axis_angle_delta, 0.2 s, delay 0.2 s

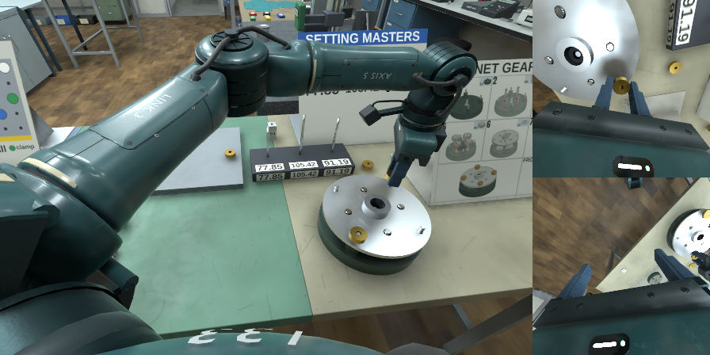R 382 -291 334, 0 0 -100, 0 100 0, 110. L 556 11 97, 2 -1 -100, 98 22 2, 28. Base. Head 30 43. Camera 100 42 443, 63 37 -69, 51 -86 0

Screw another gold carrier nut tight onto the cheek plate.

right position: 0.0 0.0 0.0
left position: 0.0 0.0 -0.9; rotation: 0.31 0.95 0.08 0.3; gripper: 1.7
base: 0.0 0.0 0.0
head: -0.1 0.0
